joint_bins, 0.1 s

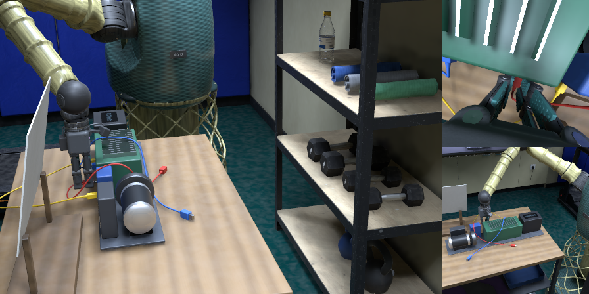R joints 126 45 26 99 -66 -53 -53, 748 -406 860, 0 0 -100, 99 -11 0, 15. Torso joints 623. Base. Camera 2350 -498 1530, -90 27 -35, 30 95 -3

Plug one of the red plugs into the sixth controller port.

128 127 128 128 128 128 129 12 128 128 128 128
